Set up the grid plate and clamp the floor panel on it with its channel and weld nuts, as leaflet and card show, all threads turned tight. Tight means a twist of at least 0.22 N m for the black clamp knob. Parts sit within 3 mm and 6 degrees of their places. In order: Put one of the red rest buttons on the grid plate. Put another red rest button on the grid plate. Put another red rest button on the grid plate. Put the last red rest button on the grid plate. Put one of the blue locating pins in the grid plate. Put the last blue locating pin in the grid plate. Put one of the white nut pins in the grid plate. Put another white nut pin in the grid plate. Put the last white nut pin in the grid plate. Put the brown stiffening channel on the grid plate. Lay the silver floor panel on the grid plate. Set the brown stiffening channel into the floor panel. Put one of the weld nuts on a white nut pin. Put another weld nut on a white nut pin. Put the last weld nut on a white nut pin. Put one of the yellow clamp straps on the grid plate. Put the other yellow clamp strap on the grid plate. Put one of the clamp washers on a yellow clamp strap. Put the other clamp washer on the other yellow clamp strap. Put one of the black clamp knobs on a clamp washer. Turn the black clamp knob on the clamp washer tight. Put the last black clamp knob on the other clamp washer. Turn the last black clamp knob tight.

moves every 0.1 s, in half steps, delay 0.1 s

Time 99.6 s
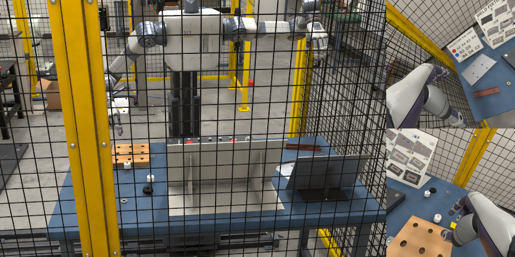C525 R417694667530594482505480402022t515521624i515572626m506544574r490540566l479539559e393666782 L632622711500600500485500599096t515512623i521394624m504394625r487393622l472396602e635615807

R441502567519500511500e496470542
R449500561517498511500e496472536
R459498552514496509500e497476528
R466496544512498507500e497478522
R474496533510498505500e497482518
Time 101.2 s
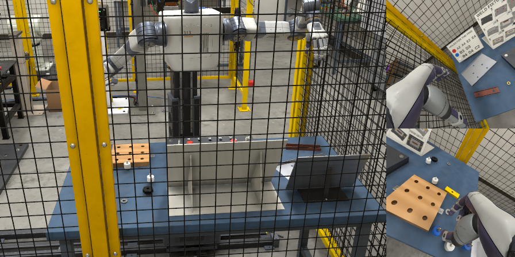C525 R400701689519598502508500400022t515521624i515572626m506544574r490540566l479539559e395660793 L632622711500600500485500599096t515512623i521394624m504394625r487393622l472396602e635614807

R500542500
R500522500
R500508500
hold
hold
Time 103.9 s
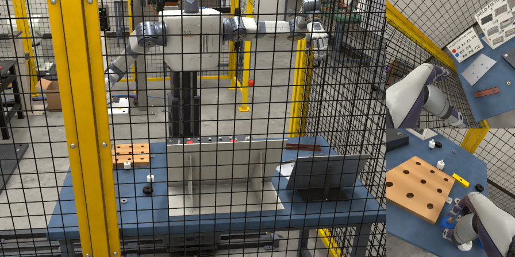C525 R400720689519598502508500400012t515526624i515563625m506544572r490540563l479539557e399665792 L632622711500600500485500599096t515512623i521394624m504394625r487393622l472396602e635614807

R508452496m500500497r500500497
R521440487m500500497l500500498
R539442474i502478491m500500497r500500497l500500498
R554458463
R568476455502498500500t503523493m500500497r500501497l500501498
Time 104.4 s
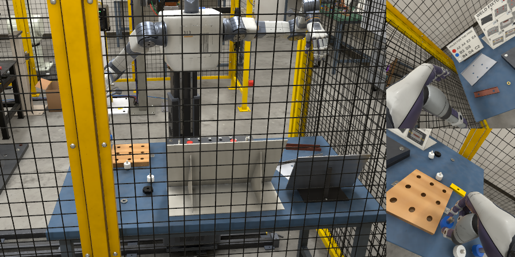C525 R407707684518598501508500400011t515527624i515563625m507544567r490540559l479539554e396664789 L632622711500600500485500599096t515512623i521394624m504394625r487393622l472396602e635614807

R578488450
R585492444500498500500i504478492m500500497l500501498e513546433
R593492441e520552425
R597492439500498498500t503524492m500501498r500501499l500501499e524550417
R601492439
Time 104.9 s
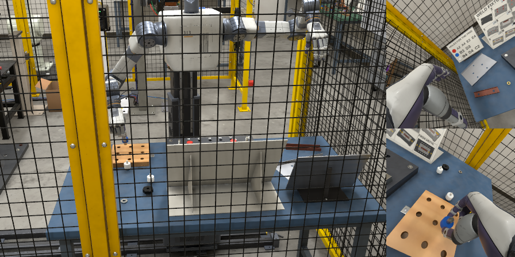C525 R429705670519598502510501400012t515527624i516563625m507544564r490541557l478541551e400676771 L632622711500600500485500599096t515512623i521394624m504394625r487393622l472396602e635615807

R601494443500498500500
R606494449498496500500t503523492r499501499l500501499
R610494458
R610494466500498500500
R613492476500498500500
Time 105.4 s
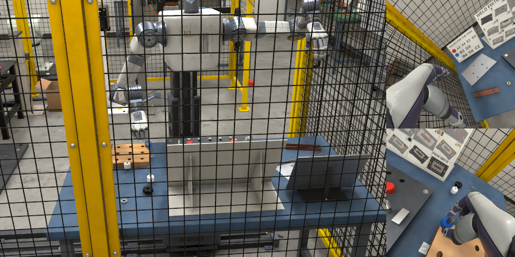C525 R457704658518598503512500401012t515528624i516564626m507545563r490542556l478542550e412686751 L632622711500600500485500599096t515512623i521394624m504394625r487393622l472396602e635614807

R615492486
R616492496500498498500
R616494504
R617494514500498500500e565512471
R615492522500496500500e536502460
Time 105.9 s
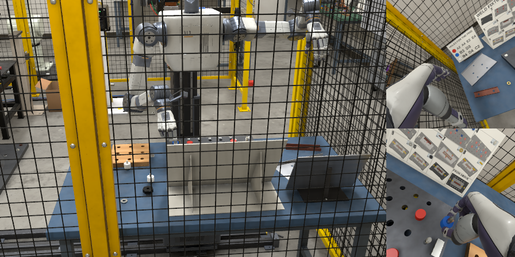C525 R487703657519598503513501401012t515528624i516564626m507545563r490542556l478542550e430691740 L632622711500600500485500599096t515512623i521394624m504394625r487393622l472396602e635614807

R612492528e524498455
R610494533e523496449
R610494537500498498500e525492441
R608494537e527486433
R600496535500498500500e531484432
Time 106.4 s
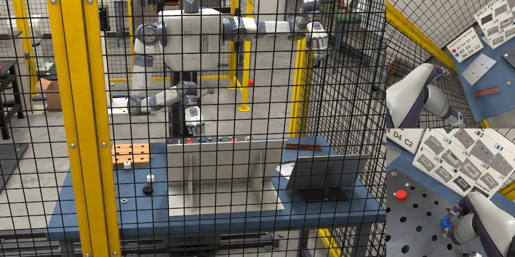C525 R512701664519598503515500401012t515528624i516564626m507545563r490542556l478542550e436690729 L632622711500600500485500599096t515512623i521394624m504394625r487393622l472396602e635614807

R588500530500498500500e533482438
R573512524e532486458
R561528521e533496486
R545540516
R525544511
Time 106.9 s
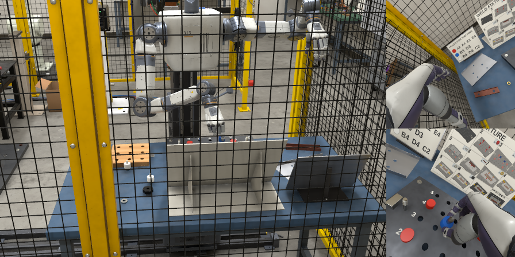C525 R533706671518598503516500401012t515528624i516564626m507545563r490542556l478542550e445687718 L632622711500600500485500599096t515512623i521394624m504394625r487393622l472396602e635615807

R506534504
R500518502500498498500
hold
hold
hold
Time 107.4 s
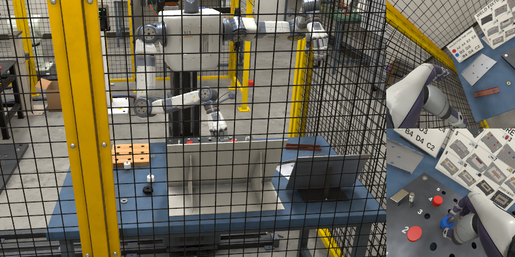C525 R534711672519598503517500401012t515528624i516564626m507545563r490542556l478542550e445688720 L632622711500600500485500599096t515512623i521394624m504394625r487393622l472396602e635615807

R500500500
hold
R498504500500500502500
R498506500498500502500
R500510500
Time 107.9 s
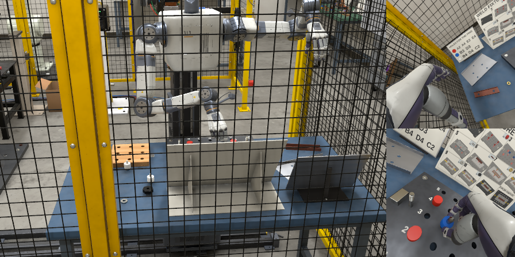C525 R534711672518598503517500401012t515528624i516564626m507545563r490542556l478542550e445688720 L632622711500600500485500599096t515512623i521394624m504394625r487393622l472396602e635615807

R500514500
R500518500
R500520500
R500514500
hold
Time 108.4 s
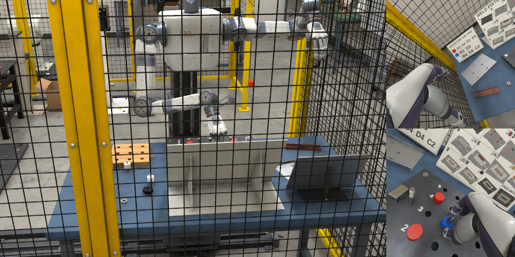C525 R534716672518598502517499401012t515528624i516564626m507545563r490542556l478542550e444689721 L632622711500600500485500599096t515512623i521394624m504394625r487393622l472396602e635615807

hold
Rt502517495i502483494
Rt501506499i501494499
Rt500499500i500501500
Rt500497500i500503500
R500502500t500495500i500505500
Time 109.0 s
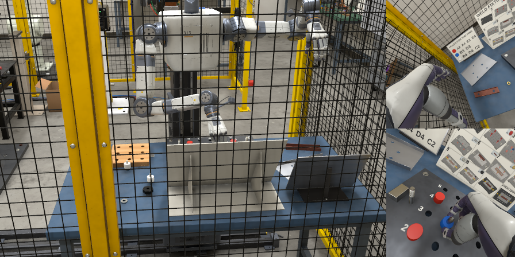C525 R534716672518598502517499401014t515526624i515565626m507545563r490542556l478542550e444688721 L632622711500600500485500599096t515512623i521394624m504394625r487393622l472396602e635615807

Rt500494500i500508500m500499505r500500503l501498504
Rt500497500i500506500m500499506r500499504l500499503
Ri500503500m500500506r500498507l501498506
R498498500m500500506r500500504l500499502
R498484500i500499500m500499505r500500504l501498503
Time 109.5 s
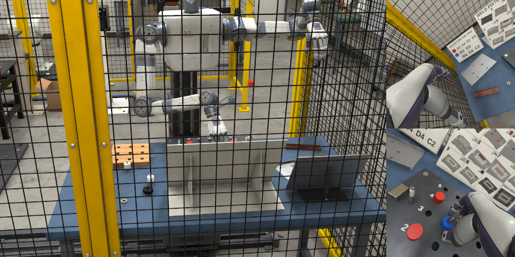C525 R534716672518598502517499401022t515521624i515573626m507544570r490541562l478540556e444689721 L632622711500600500485500599096t515512623i521394624m504394625r487393622l472396602e635615807

R494470496r500500502l501499503
R482468491500502500500m500500502r500500502
R463476484r500500502
R447486477500502500500l500500501e455492488
R434494469500502500500r500499501
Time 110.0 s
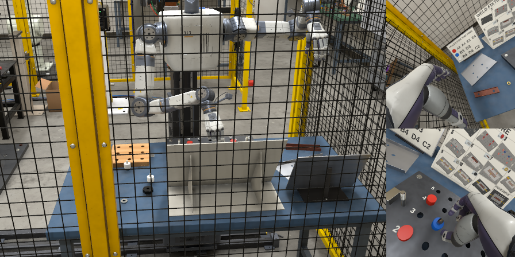C525 R527710669518598502516499401022t515521624i515572626m507544574r490541565l479539559e439688719 L632622711500600500485500599096t515512623i521394624m504394625r487393622l472396602e635615807

R418500460500504500500r500499501
R406500455500504500500l500501501
R397500451500504500500
R395500451500504500500e414470496
R395500451500506500500e414466496
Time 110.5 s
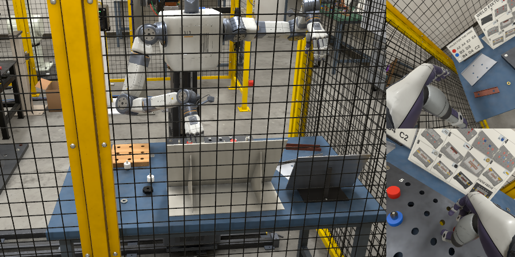C525 R503710657518598502512499401022t515521624i515572626m507544574r490540566l478539560e419683719 L632622711500600500485500599096t515512623i521394624m504394625r487393622l472396602e635615807

R397498451500506500500
R396500453
R396500453500504500500
R396500457500506500500
R392500463500506500500
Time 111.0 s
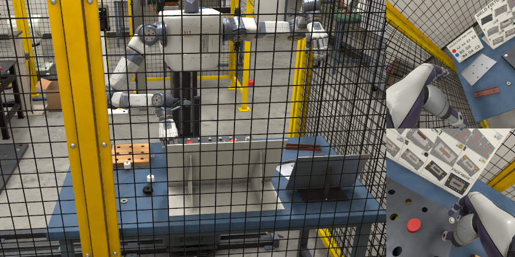C525 R476709645518598501508499400022t515521624i515572626m507544574r490540566l478539560e400673720 L632622711500600500485500599096t515512623i521394624m504394625r487393622l472396602e635615807

R391500473500504500500
R389500484500504500500
R388500494500506500500e425432528
R386500506500506500500
R387500518500506500500
